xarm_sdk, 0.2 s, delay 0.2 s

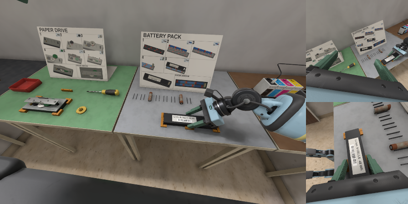R 475 -129 26, -1 66 -75, 100 1 0, 58. L 396 241 452, 83 -27 -50, -48 -79 -38, 110. Base. Camera 210 9 431, 65 8 -75, 12 -99 0
right.set_servo_cartesian([474.8, -128.7, 26.2, -179.8, -41.6, 90.5])
right.set_gripper_position(445)
left.set_servo_cartesian([396.3, 240.8, 452.2, -142.5, -51.3, -62.4])
left.set_gripper_position(850)
base.move(0.0, 0.0, 0.0)

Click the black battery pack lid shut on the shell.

right.set_servo_cartesian([474.9, -130.7, 33.6, -179.7, -41.2, 90.2])
right.set_gripper_position(553)
left.set_servo_cartesian([396.2, 240.9, 452.1, -142.5, -51.3, -62.4])
base.move(0.1, -0.1, 0.0)
